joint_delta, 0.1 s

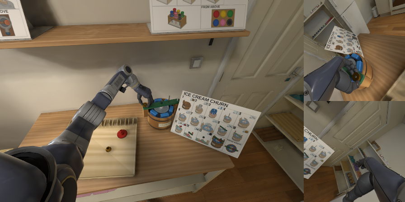R joints 106 84 -58 139 58 -85 42, 358 -401 1279, 26 -33 -91, 89 -29 36, 96, tips 15 -12 123, 21 106 124, 4 106 125, -13 107 122, -28 104 102. L joints 23 69 -46 30 80 -91 -89, 621 213 1048, 0 0 -100, -4 100 0, 22, tips 13 -27 124, 24 -64 126, 6 -64 125, -10 -42 56, -22 -41 51. Torso joints 732. Base. Camera 114 22 1598, 69 20 -69, 28 -96 0

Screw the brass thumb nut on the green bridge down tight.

L501500500502499500504498t500501500i501500500m499500500r500500500l500500500 B500500500
